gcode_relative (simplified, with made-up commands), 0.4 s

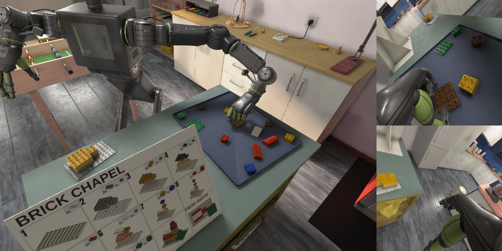R 378 -129 227, 0 0 -100, 100 0 0, 96, tips 15 -12 123, 21 106 124, 4 106 125, -13 107 122, -28 104 102. L 141 659 25, -1 1 -100, -70 71 2, 37, tips 15 -11 113, 15 -83 114, 7 -43 74, -10 -40 66, -21 -39 59. Base. Camera 859 588 626, -71 -16 -69, -22 98 1

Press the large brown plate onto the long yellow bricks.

T2 G91 G1 X-0.4 Y0.1 Z-14.3 A0.0 B0.0 C0.0 S37.2
